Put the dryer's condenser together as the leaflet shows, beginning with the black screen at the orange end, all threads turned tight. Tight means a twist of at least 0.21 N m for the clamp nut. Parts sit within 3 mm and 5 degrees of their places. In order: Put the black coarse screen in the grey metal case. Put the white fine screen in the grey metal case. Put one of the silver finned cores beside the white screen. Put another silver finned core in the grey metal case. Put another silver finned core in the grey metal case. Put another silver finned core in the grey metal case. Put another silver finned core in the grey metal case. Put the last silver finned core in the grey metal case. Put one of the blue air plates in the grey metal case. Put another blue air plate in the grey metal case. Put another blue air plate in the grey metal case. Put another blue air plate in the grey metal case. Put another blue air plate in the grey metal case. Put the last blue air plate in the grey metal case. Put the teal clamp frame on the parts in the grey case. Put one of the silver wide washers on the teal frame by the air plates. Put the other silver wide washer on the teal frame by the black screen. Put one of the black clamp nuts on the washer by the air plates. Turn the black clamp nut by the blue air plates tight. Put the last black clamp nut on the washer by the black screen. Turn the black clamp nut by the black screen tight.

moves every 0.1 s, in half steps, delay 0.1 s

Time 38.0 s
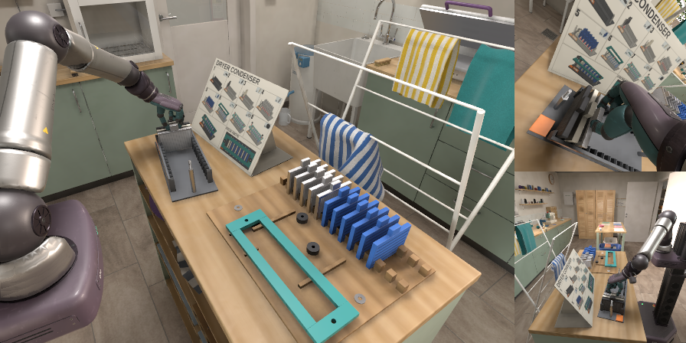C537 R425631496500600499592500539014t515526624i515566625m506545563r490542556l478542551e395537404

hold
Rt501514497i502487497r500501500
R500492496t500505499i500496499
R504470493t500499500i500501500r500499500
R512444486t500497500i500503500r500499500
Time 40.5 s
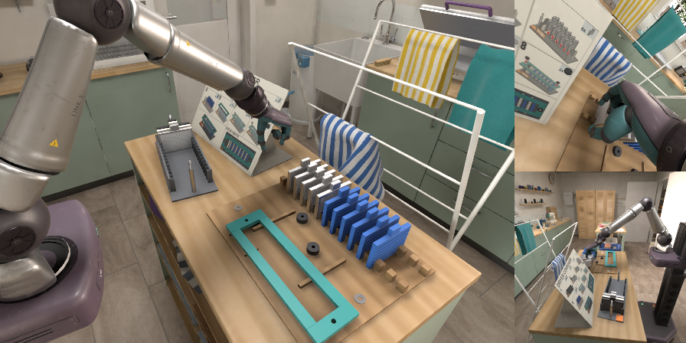C537 R513620447500600499586500551029t515516624i515577625m506543574r490540566l478539559e440519374

R623524473
R593536477503496499500
R554532485m500500501
hold
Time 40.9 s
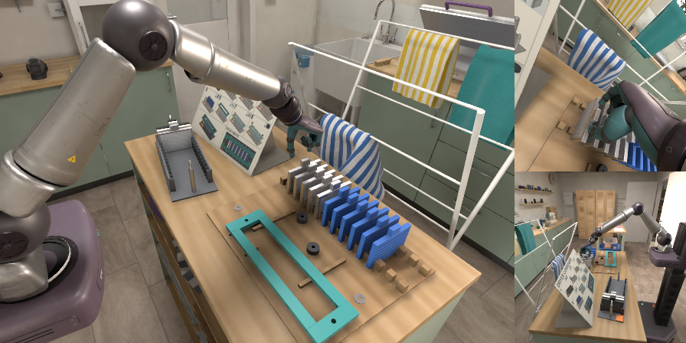C537 R532624443499600500584501554029t515516624i515577625m506543574r490540566l478539559e455528370

R509506496501500498500
R502500497
hold
hold
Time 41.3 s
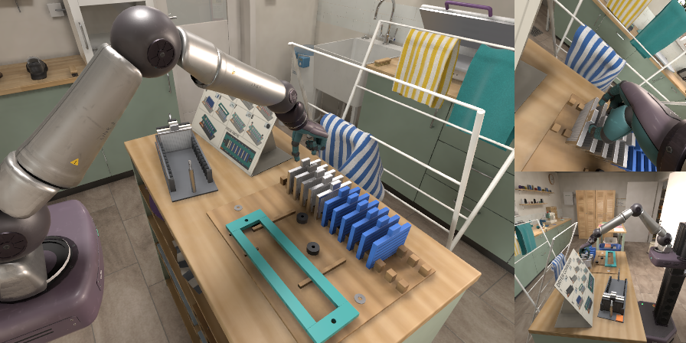C537 R534625443500600500584500554029t515516624i515577625m506543574r490540566l478539559e458530370

R497510496t500505500i500495500
R497522496
R497532496t500505500i500495500
R499534497t500504500i500495500
R499524497t500504500i500495500
